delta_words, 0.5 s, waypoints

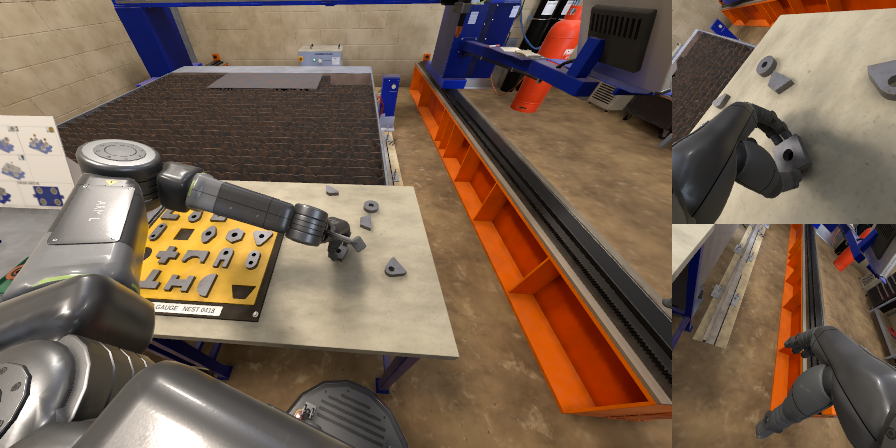R 487 330 87, 0 100 0, 34 0 94, 96, tips 15 -12 123, 21 106 124, 4 106 125, -13 107 122, -28 104 102. L 0 512 381, 0 100 -1, -44 0 -90, 39, tips 15 -20 124, 24 -74 126, 6 -74 125, -10 -40 62, -21 -39 56. Base. Head 20 45. Camera 1392, -1 73 68, 100 1 0

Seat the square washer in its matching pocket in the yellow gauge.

R right 0 tipaway 0t500500500 L left 41 up 43 away 6 cw 1 close 15t501484497i499508499m500508498r500500496l500499496 B500500501
